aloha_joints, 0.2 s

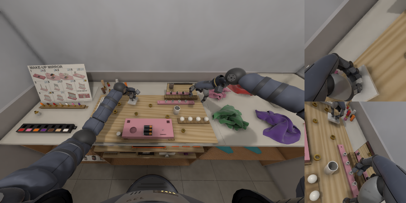R joints 84 63 -89 96 96 -49 -16, 568 -275 1006, 0 0 -100, 71 71 0, 60, tips 15 9 125, 24 84 126, 6 84 125, -10 40 66, -21 39 60. L joints 42 14 -30 70 23 -65 10, 685 154 869, 0 1 -100, -98 21 0, 7, tips 15 -38 124, 24 -59 125, 6 -60 125, -10 -40 60, -21 -40 54. Torso joints 746. Base. Head 0 48. Camera 130 0 1455, 67 0 -74, 0 -100 0
[0.729, 0.249, -0.522, 1.218, 0.408, -1.143, 0.181, 0.07, 0.015, -0.038, 0.124, 0.024, -0.059, 0.125, 0.006, -0.060, 0.125, -0.010, -0.040, 0.060, -0.021, -0.040, 0.054, 1.458, 1.105, -1.557, 1.681, 1.677, -0.863, -0.274, 0.63, 0.015, 0.009, 0.125, 0.024, 0.084, 0.126, 0.006, 0.084, 0.125, -0.010, 0.040, 0.066, -0.021, 0.039, 0.060, 0.746, 0.000, 0.000, 0.000, 0.001, 0.837]

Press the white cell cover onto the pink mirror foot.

[0.627, 0.275, -0.552, 1.510, 0.319, -1.310, 0.359, 0.00, 0.017, -0.057, 0.117, 0.022, -0.048, 0.122, 0.006, -0.052, 0.122, -0.010, -0.040, 0.059, -0.021, -0.040, 0.053, 1.421, 1.009, -1.616, 1.715, 1.420, -0.766, 0.076, 0.62, 0.015, 0.009, 0.125, 0.024, 0.084, 0.126, 0.006, 0.084, 0.125, -0.010, 0.040, 0.065, -0.021, 0.039, 0.059, 0.745, 0.000, 0.000, 0.000, 0.001, 0.837]
